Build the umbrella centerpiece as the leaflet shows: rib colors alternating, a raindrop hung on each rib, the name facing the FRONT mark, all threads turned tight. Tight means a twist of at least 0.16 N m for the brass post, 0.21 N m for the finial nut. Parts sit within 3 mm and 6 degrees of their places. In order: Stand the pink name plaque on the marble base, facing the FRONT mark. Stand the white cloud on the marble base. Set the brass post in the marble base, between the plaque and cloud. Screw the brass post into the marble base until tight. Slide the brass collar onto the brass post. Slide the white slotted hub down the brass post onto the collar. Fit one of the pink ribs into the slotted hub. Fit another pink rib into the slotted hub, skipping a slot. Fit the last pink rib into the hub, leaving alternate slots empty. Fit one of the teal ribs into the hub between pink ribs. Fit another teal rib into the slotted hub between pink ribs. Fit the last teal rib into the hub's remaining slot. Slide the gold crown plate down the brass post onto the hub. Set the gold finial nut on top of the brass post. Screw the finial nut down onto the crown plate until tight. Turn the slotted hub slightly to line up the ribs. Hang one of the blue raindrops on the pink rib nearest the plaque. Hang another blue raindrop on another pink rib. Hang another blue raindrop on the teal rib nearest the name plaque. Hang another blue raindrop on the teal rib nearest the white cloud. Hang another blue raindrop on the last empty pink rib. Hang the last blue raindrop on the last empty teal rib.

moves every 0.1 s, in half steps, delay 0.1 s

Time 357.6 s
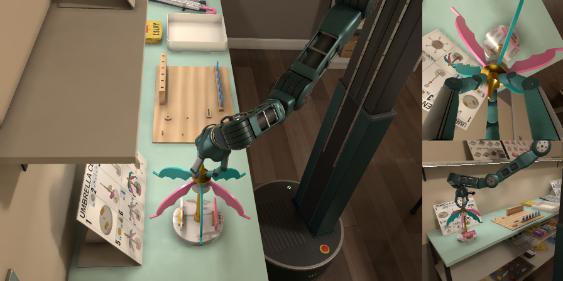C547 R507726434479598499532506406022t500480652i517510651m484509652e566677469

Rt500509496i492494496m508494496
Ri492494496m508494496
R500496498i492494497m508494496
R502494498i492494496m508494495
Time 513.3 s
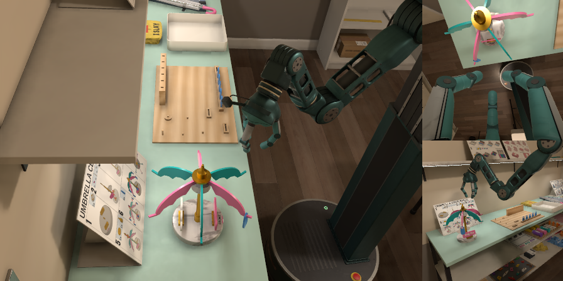C547 R540698437495600494559508580041t500470652i525514653m475514653e592693473

R508440410498482500500
R507456434498488502500
R505472458500492502500
R502488482
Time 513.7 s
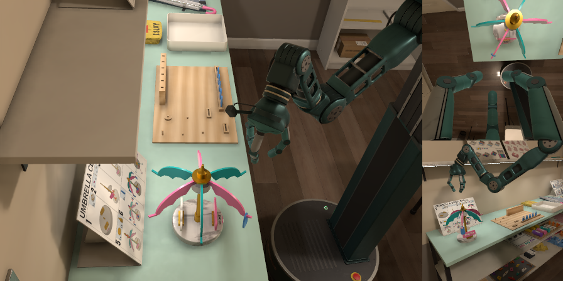C547 R541686418496600493549508587041t500470652i525514653m475514653e588681461

R500494496498498500500
hold
hold
R500502500
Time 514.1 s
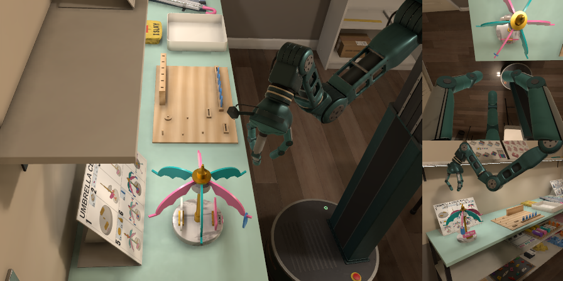C547 R541684416496600492547509588041t500470652i525514653m475514653e588679460

R500506500
R500514500e500514500
R500524500e500524498
R500534500e498534498
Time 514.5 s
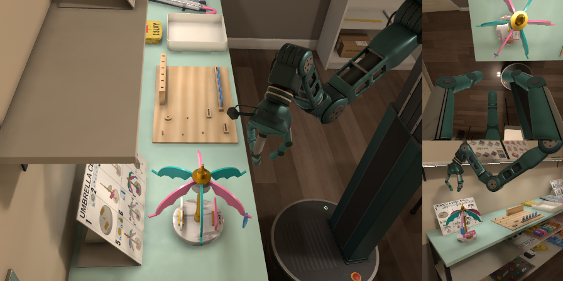C547 R541686416495600492547509588041t500470652i525514653m475514653e588680460

R500540500e500540498
R500550500e502548500
R500554500e504550502
R500550500e502546502
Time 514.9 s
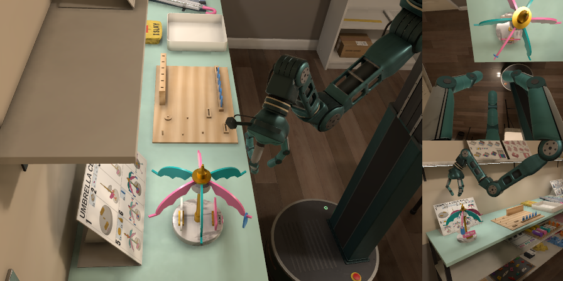C547 R541694416496600492547509588041t500470652i525514653m475514653e588688460

R500544500e500544500
R500544500e500544500
R500544500e500544500
R500544500e500544500
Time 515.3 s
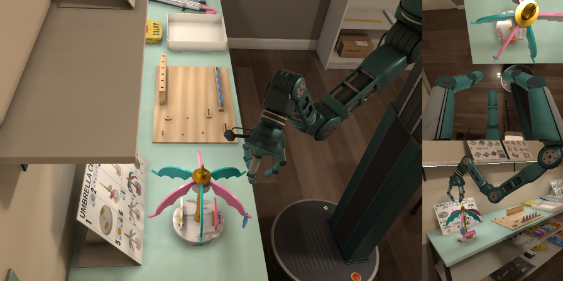C547 R541704416496600492547509588041t500470652i525514653m475514653e588698460

R500542500e498542498
R500542500e500544500
R500542500e500542500
R500542502e500542500
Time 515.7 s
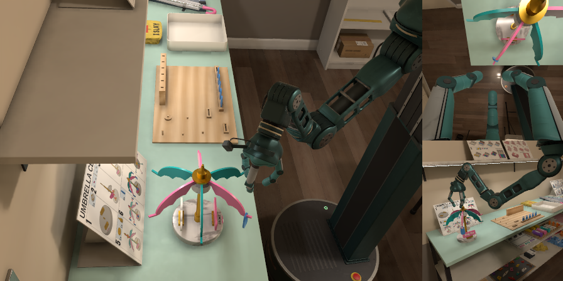C547 R541713416496600492547509588041t500470652i525514653m475514653e588707460

R500544502e500544500
R500544500e500544500
R500542500e500542498
R500542500e500542498
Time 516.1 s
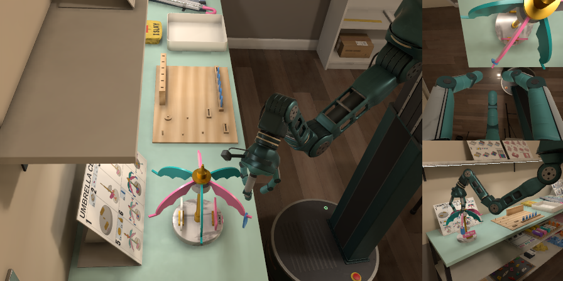C547 R541722416496600492547509588041t500470652i525514653m475514653e588716460

R500542500e500544500
R500544500e500544500
R500544500e500544500
R500544500e500544500
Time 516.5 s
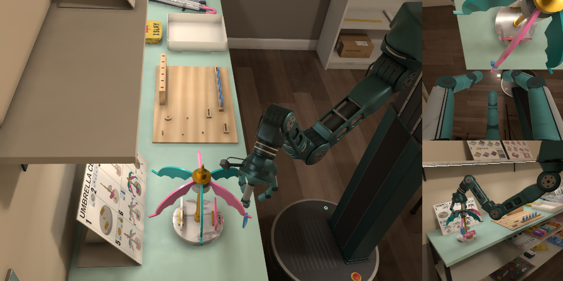C547 R541731416495600492547509588041t500470652i525514653m475514653e588725460

R500542500e500544498
R500544500e500544498
R500544500e500544500
R500540500e500540498
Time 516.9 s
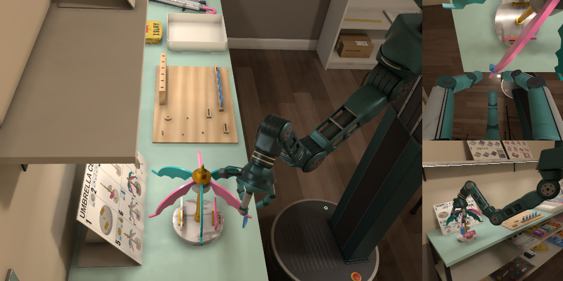C547 R541740416495600492547509588041t500470652i525514653m475514653e588734460

R500530500e496534498
R502520500e496524498
R502510500e498514498
R500502500
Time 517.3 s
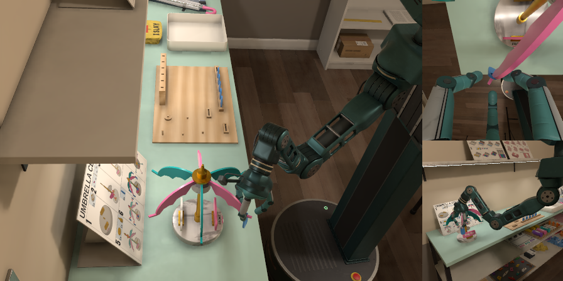C547 R541747416496600492547509588041t500470652i525514653m475514653e588741460

hold
hold
hold
R502512500
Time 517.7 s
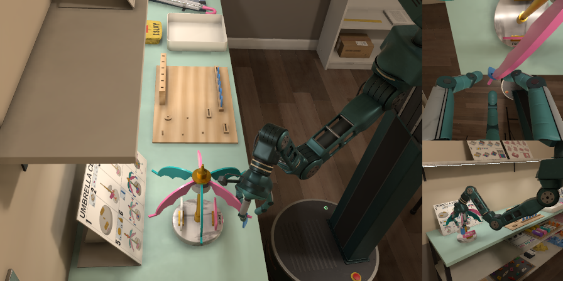C547 R541747416496600492547509588041t500470652i525514653m475514653e588741460

R506522500
R504528498
R502528498
R500530500
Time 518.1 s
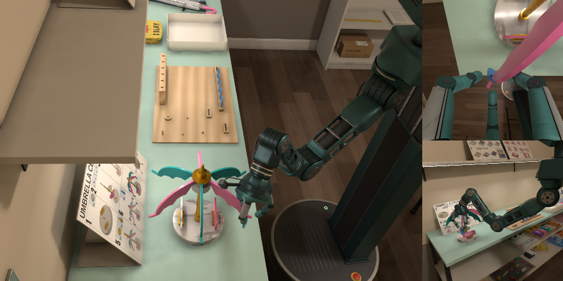C547 R542751416495600492547509588041t500470652i525514653m475514653e589744460

R500532502
R500530500
R500526500
R500514500
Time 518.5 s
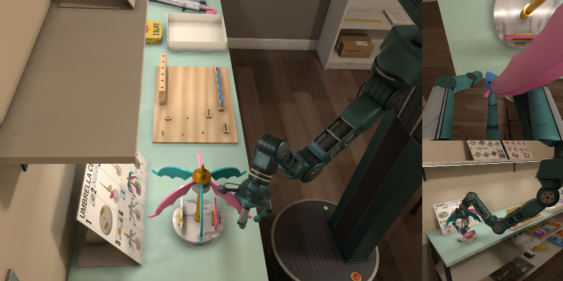C547 R542757416496600492547509588041t500470652i525514653m475514653e591748462

hold
hold
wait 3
R502500498
hold
